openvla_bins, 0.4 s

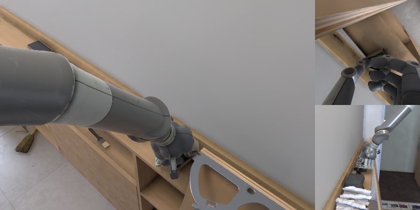R 90 145 763, 41 41 82, -91 23 35, 0, tips 0 0 178, 30 14 132, 0 15 132, -30 14 132. Camera 683, 0 -70 -71

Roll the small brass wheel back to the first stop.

128 110 126 98 130 127 0 128 127 127 128 128 128 128 128 128 128 128 128
